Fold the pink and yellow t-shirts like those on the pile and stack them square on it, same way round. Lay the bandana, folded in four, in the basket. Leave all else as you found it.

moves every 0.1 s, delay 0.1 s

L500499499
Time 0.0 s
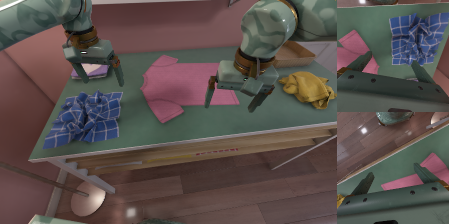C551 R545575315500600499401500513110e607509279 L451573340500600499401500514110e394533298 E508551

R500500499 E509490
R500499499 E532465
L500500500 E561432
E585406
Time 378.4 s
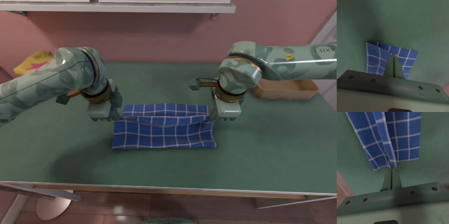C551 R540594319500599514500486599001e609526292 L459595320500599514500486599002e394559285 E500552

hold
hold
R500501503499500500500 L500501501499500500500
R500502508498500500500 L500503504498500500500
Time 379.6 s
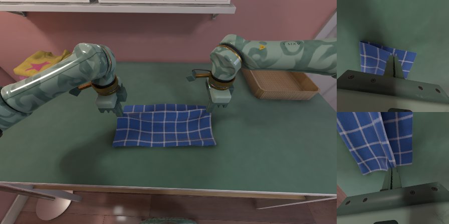C551 R540601333500600501500499600001e602530297 L459602329500600502500498600002e400562289 E500552

R500509511499500500500 L500507510
R500506508 L500505507499500500500
R500503504
hold
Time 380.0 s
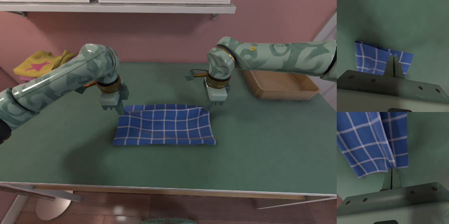C551 R540604336500600500500500600001e600532298 L459604332500600500500500600002e402563290 E500552

L500499500
hold
hold
hold
hold
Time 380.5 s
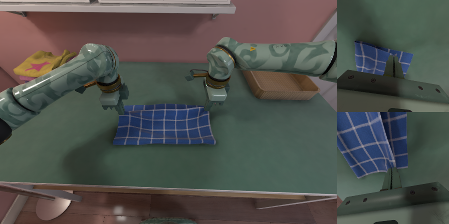C551 R540604336500600501500499600001e600532298 L459604332500600500500500600002e402563290 E500552

R501501500 L500501501
R501503502 L500502504
R501505503499500501500 L500504507
R500507504 L500506508
R500508504 L500508508
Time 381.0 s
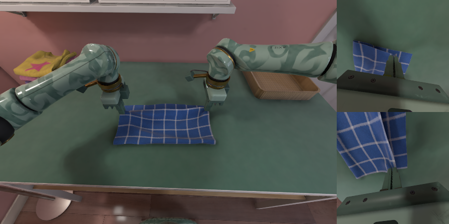C551 R541606338500600500500500600001e599534298 L459606335500600500500500600002e404564290 E500552

R501509504 L500509508
R501510504 L500509507501499500500
R501510504500501500500 L500509506e505510498
R500508502 L500507504
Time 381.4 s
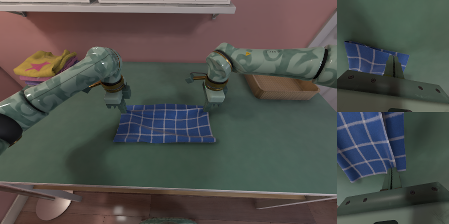C551 R541611340499600499500501600001e598536299 L459610338500600500499500600002e406567290 E500552

R500506501 L500506501
L500502500
hold
hold
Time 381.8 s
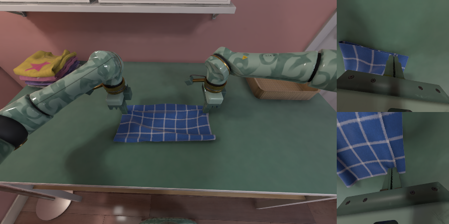C551 R541612340499600499501501600001e597537299 L459612339500600500500500600002e407569290 E500552

R500500499 L500501499
R500502499 L500502499
R500503500 L500503500
hold
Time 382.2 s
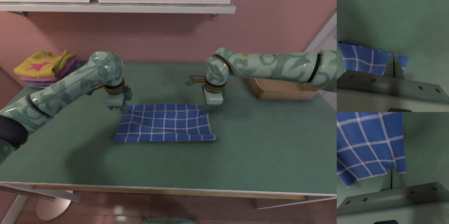C551 R541613340499600500501500600001e597538299 L459613339500600500499500600002e407569290 E500552

R500501499
L500500499
hold
hold
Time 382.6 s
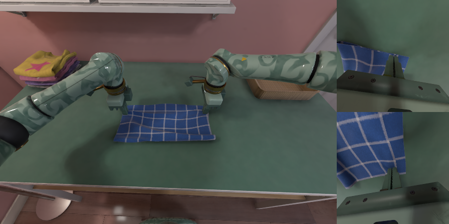C551 R541614340499600500501500600001e597538299 L459613339500600500499500600002e407570290 E500552

hold
R500500501500500500510 L500499501500500500510
R500500503500500500508 L500499503
R500500504500500500507 L500500505500500500509
R500499504 L500500506
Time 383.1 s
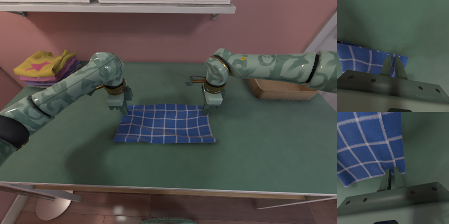C551 R541614341499600500501500600011e597538300 L459613340500600500499500600021e408569290 E500552

R500499504500500500508 L500499505500500500509
R500500504 L500499505
R500500504500500500507 L500499505500500500510
R500499504 L500500505
